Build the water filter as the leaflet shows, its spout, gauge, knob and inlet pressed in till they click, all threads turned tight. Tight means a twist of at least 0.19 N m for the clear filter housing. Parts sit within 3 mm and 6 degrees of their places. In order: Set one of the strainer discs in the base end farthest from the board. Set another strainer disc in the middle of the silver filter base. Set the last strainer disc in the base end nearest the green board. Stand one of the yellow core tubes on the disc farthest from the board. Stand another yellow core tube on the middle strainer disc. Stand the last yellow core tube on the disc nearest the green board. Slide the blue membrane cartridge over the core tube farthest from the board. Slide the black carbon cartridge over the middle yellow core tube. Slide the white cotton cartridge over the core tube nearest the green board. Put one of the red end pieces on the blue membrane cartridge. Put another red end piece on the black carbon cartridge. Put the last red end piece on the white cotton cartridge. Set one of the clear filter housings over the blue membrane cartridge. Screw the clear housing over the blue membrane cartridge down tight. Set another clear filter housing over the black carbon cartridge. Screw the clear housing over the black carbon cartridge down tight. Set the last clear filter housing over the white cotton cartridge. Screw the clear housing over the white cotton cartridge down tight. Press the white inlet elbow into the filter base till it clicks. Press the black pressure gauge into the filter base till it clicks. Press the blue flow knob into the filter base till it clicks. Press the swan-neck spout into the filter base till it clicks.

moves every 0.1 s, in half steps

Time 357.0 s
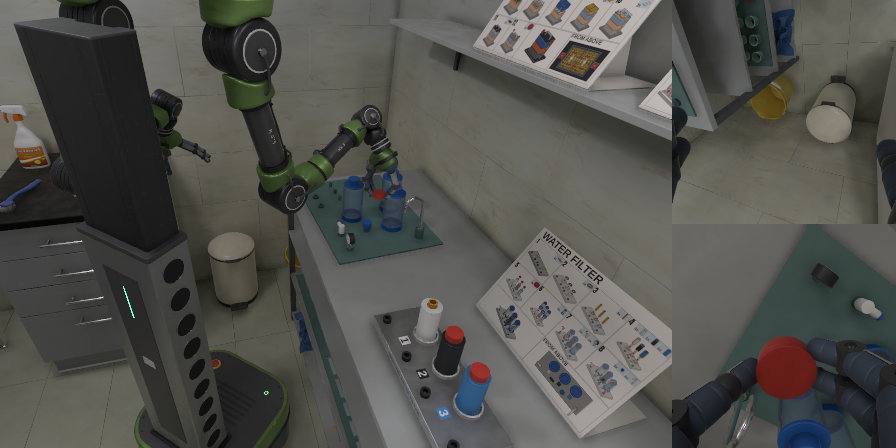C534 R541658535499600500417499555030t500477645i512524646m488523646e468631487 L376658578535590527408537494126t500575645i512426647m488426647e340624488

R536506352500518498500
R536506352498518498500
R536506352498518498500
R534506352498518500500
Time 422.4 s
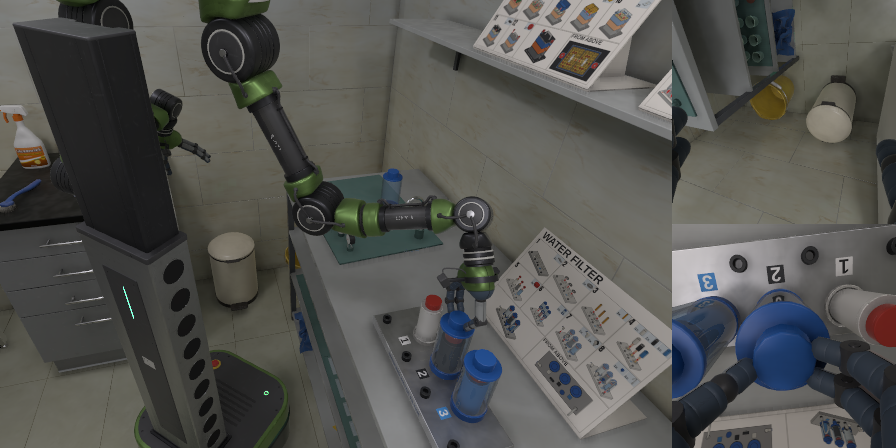C534 R574663412496600503484496599034t500473645i512526646m488523646e494623457 L376658578535590527407537494126t500575645i512426647m488426647e340624488

R498498498498650500500
R498496500498642502500
R498496500498606502500
hold
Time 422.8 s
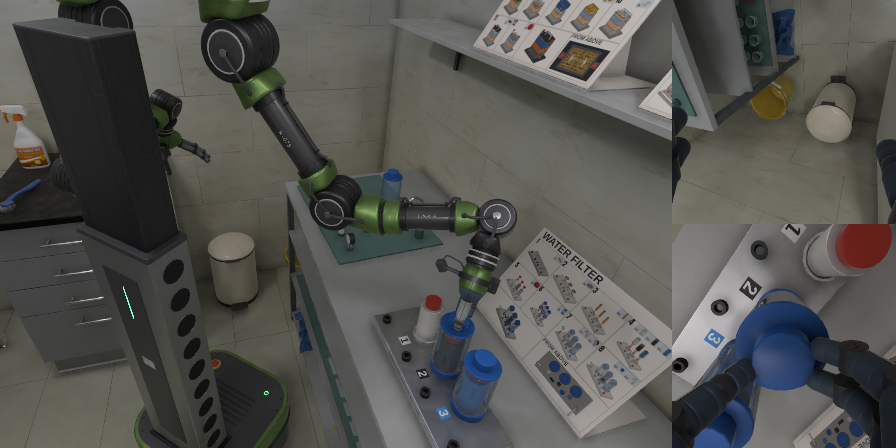C534 R574663411499600504555497583034t500473645i512526646m488522646e504616453 L376658578535590527408537494126t500575645i512426647m488426647e340624488

hold
R500496504502510500500
hold
Rt500519495m500492498
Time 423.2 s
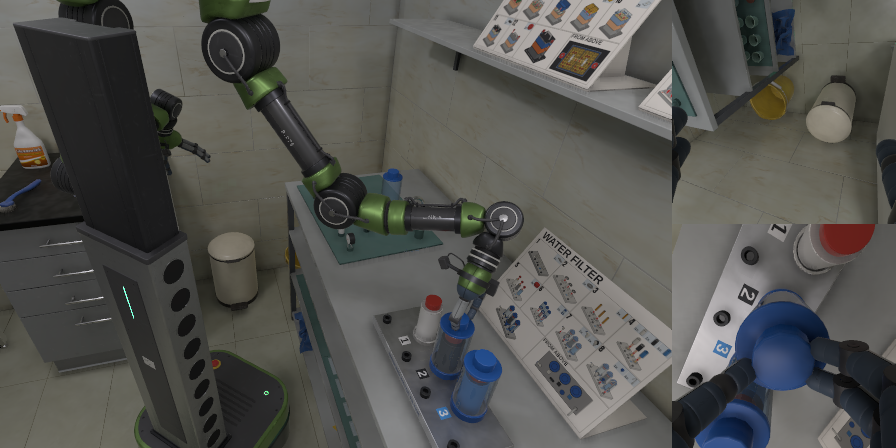C534 R574663411499600504564498576034t500473645i512526646m488522646e505615453 L376658578534590527407537494126t500575645i512426647m488426647e340624488

R498498502500500500500
hold
hold
hold
R498498500500500500500
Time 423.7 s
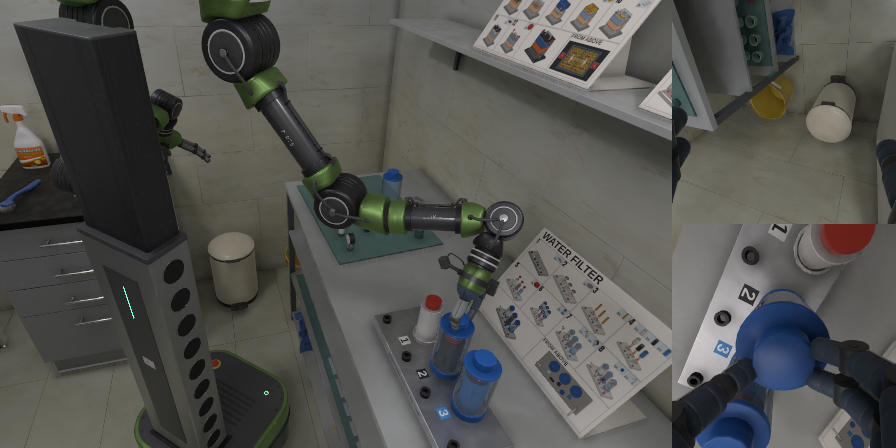C534 R574663411499600504564498577034t500473645i512526646m488522646e505615453 L376658578534590527407537494126t500575645i512426647m488426647e340624488

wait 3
Rt500517495i500482494
R500498502t500508498i500491498m500496499
R500498504502500500500t500499500i500501500m500501500
Rt500498500i500502500m500502500
R500498504502492498500t500498500i500503500m500503500
R496498506502454498500t500497500i500504500m500504500
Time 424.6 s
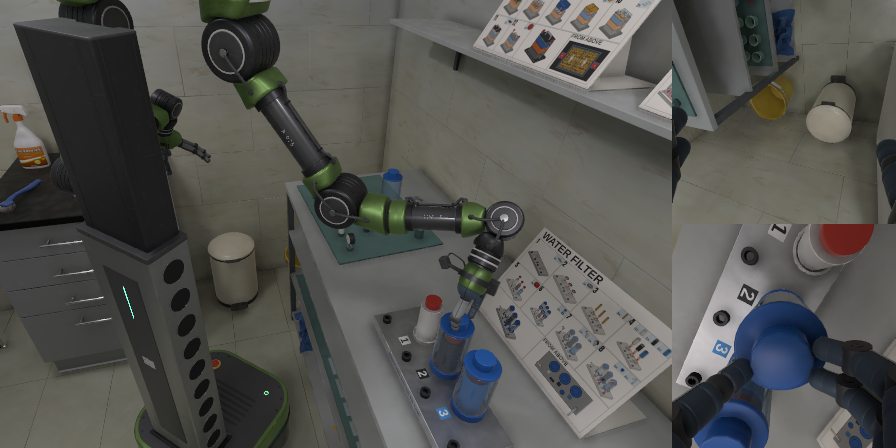C534 R574663411499600504563497578040t500470645i512529646m488525646e506615453 L376658578534590527407537494126t500575645i512426647m488426647e340624488

R494498510502412500500t500496500m500507500
R494498510500376500500t500496500i500503500m500507500
R494498506500360500500
R496498502498352498500t500498500
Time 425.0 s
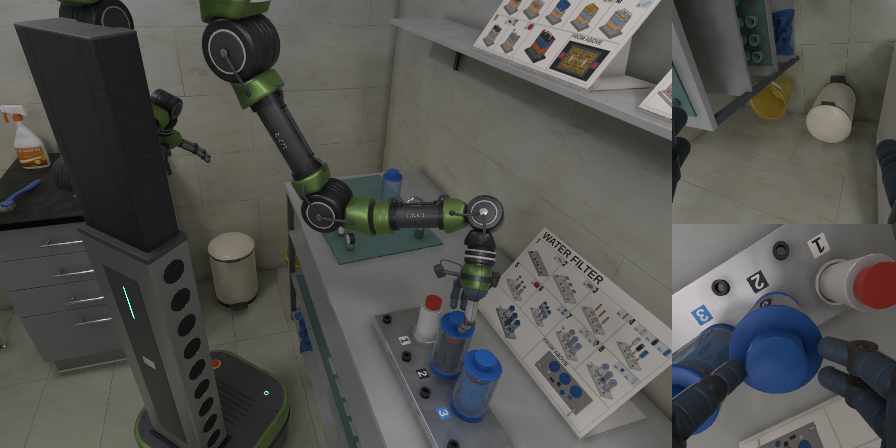C534 R574663413496600504504496600049t500465645i512532646m488532646e498621456 L376658578534590527407537494126t500575645i512426647m488426647e340624488

R496498498498350498500
R496498498498350498500t500501500
R498498498498358498500
R498496498498396496500
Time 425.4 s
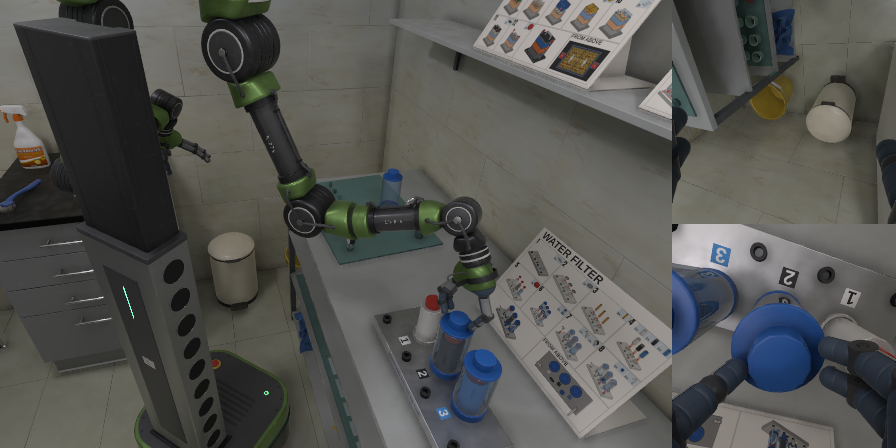C534 R573663413494600500431496572050t500465645i512532646m488532646e488626458 L376658578534590527407537494126t500575645i512426647m488426647e340624488

R498496498498440496500t500501500
R498496498
hold
hold
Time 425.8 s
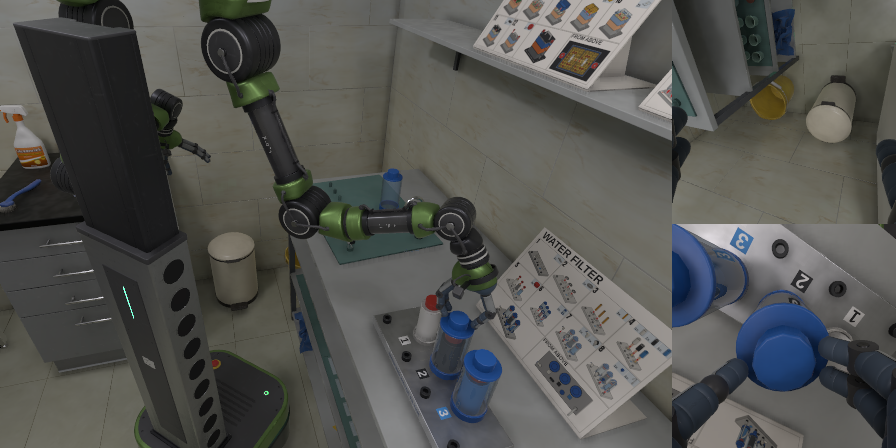C534 R574663412495600498419497559049t500466645i512532646m488532646e485627458 L376658578534590527407537494126t500575645i512426647m488426647e340624488

hold
Rt500504500i500496500m500497500
Rt500505500m500496500
R496498500500502500500i500496500
Rt500505500i500496500m500496500
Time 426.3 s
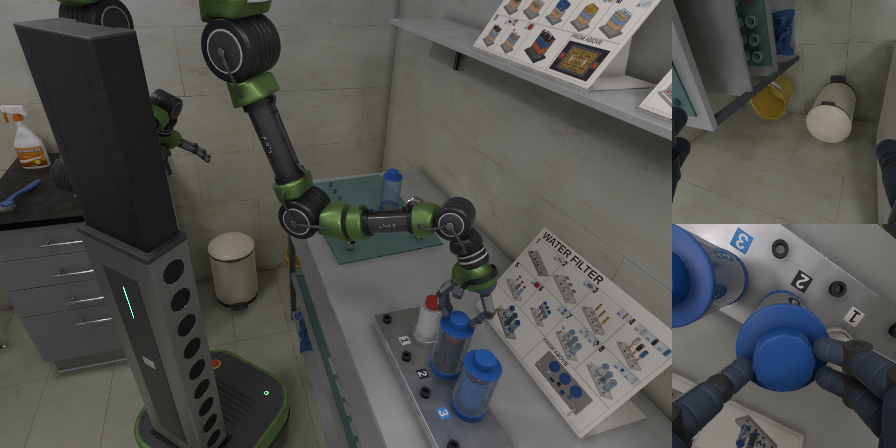C534 R574663412495600498420497560041t500470645i512528646m488529646e485627458 L376658578534590527407537494126t500575645i512426647m488426647e340624488

Rt500505500i500496500m500496500
R498498502500508500500t500499500i500496500
R498500502500546500500t500503499i500498500m500499500
R498500502500588500500t500511497i500493498m500494499
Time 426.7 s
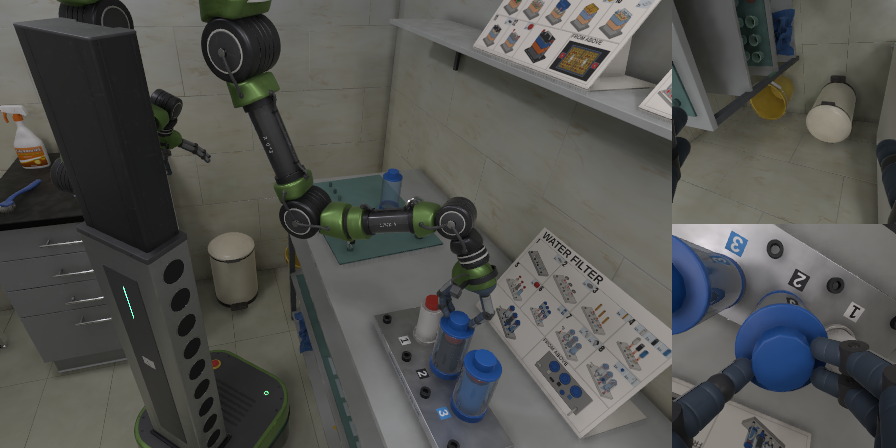C534 R573663413495600499424497564038t500471645i512526646m488526646e486627458 L376658578534590527407537494126t500575645i512426647m488426647e340624488

R498500500500622500500t500519494i500488497m500489497
R498498500500640500500t500521493i500487496m500488496
R498498500498648500500t500521493i500486496m500490497
R496498502498652500500
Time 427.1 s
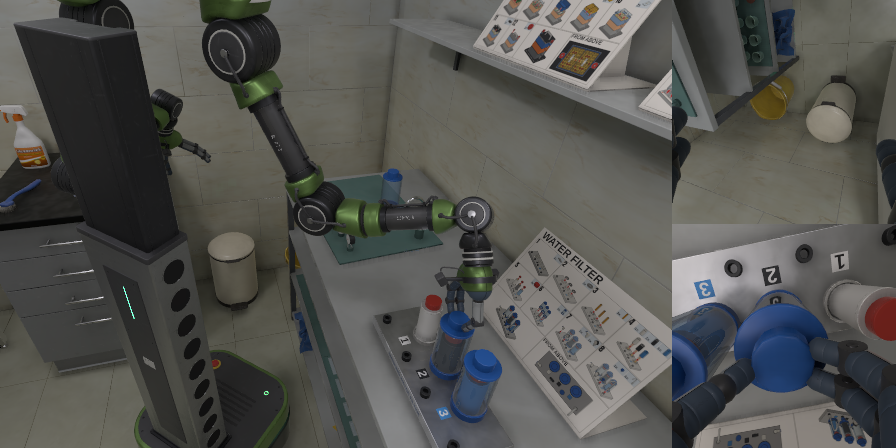C534 R574664412496600503482496598034t500472645i512525646m488522645e493623457 L376658578534590527407537494126t500575645i512426647m488426647e340624488

R496498502498652502500t500520494
R496498504498644502500
R496496504498606504500
R496496506498562502500
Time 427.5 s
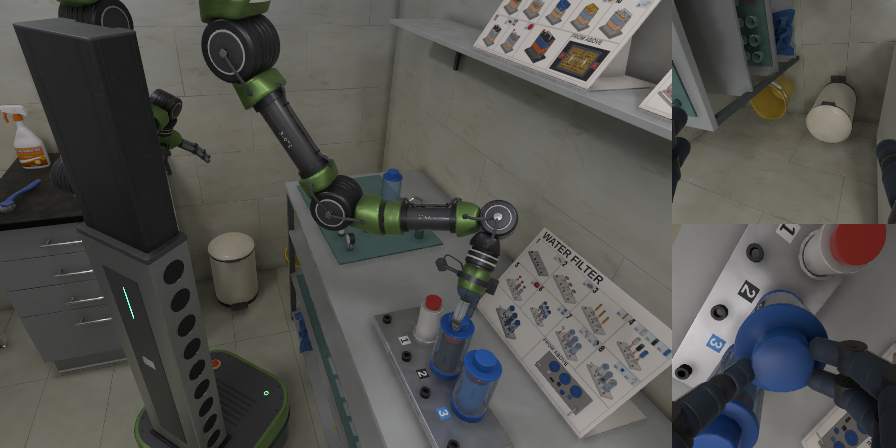C534 R574664412499600504559497581034t500472645i512525646m488522645e503617454 L376658578535590527407537494126t500575645i512426647m488426647e341624488

R496496506500528502500
hold
hold
hold
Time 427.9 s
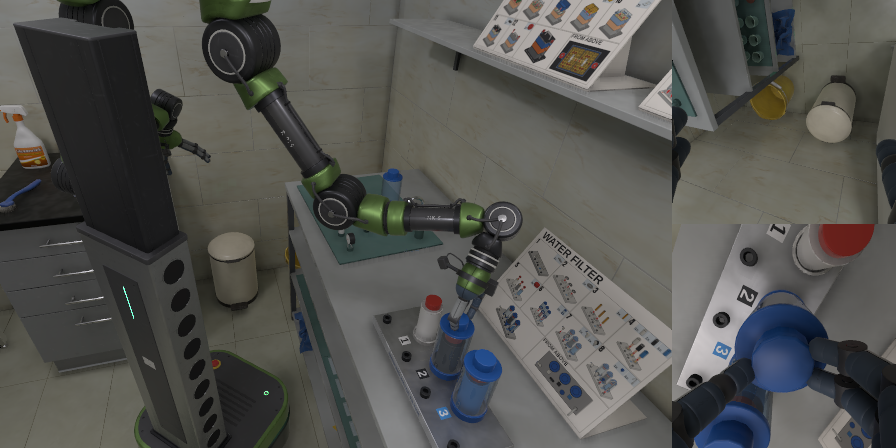C534 R574664411499600504565497576034t500472645i512525646m488522645e505616453 L376658578534590527407537494126t500575645i512426647m488426647e341624488

R498498502500500500500
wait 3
R498498502
hold
hold
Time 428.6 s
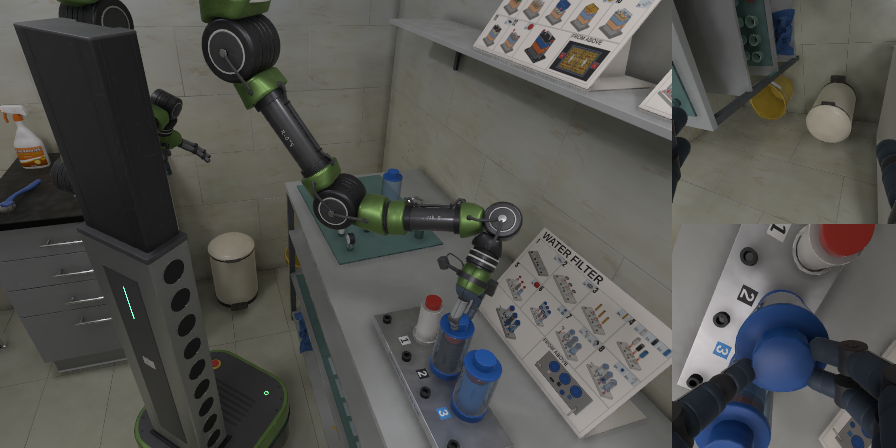C534 R574664411499600504565498576034t500473645i512525646m488523645e505616453 L376658578534590527407537494126t500575645i512426647m488426647e341624488

R498498502
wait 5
R498498504t500511497i500492498m500494499
R498496508t500501500i500499500m500499500
R498496508502498500500t500499500i500501500m500501500
R496496508502490500500t500498500i500503500m500503500
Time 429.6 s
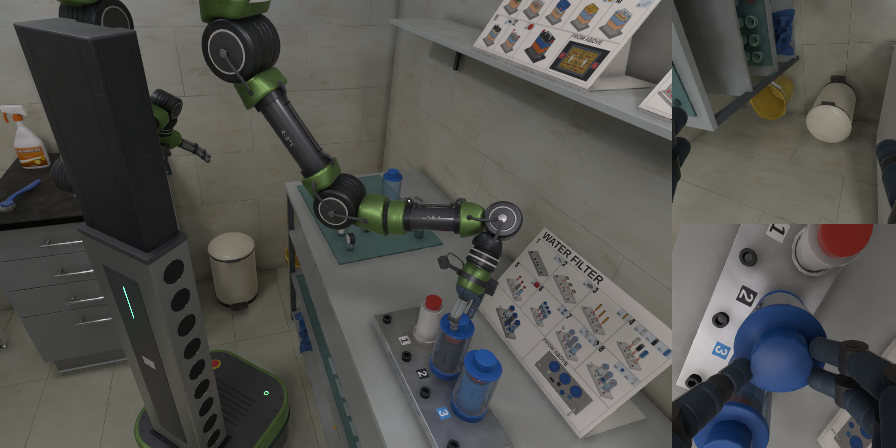C534 R574664412499600504565497576037t500470645i512526646m488523646e505616453 L376658578534590527407537494126t500575645i512426647m488426647e340624488

R496498506502454500500t500498500i500504500m500504500
R496498506500412500500t500498500i500504500m500504500
R498498504500378500500i500503500
R498498502498360500500t500499499
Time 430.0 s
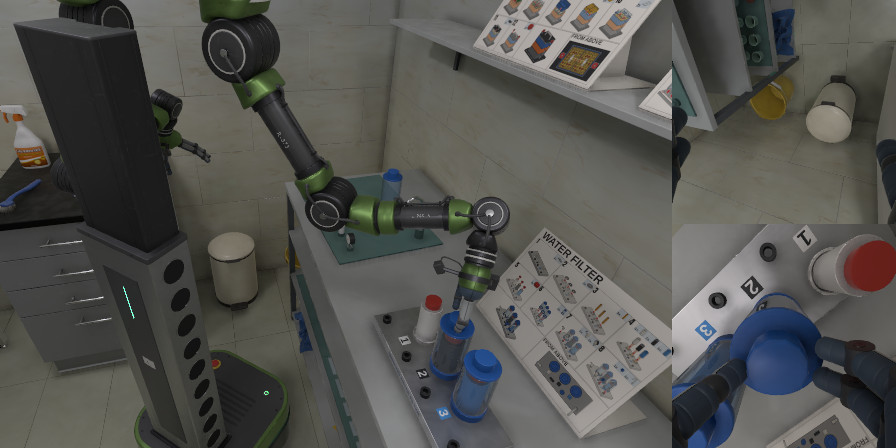C534 R574664413497600505533496594045t500466645i512530646m488527646e500619455 L376658578534590527407537494126t500575645i512426647m488426647e341624488

R498498500498352500500
R498498498498350498500t500501499
R498498498498350498500
R498498498498358496500t500501500
